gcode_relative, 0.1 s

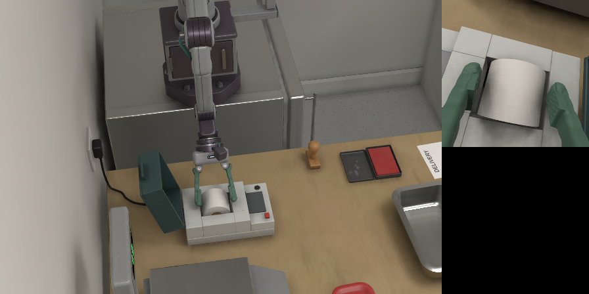R 477 -17 876, 68 0 -73, 0 -100 0, 72. Camera 1662 -97 2278, -69 6 -72, 13 99 -4

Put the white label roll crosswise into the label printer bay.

G91 G1 X0.0 Y0.0 Z0.0 A0.0 B0.0 C0.0 S87.0
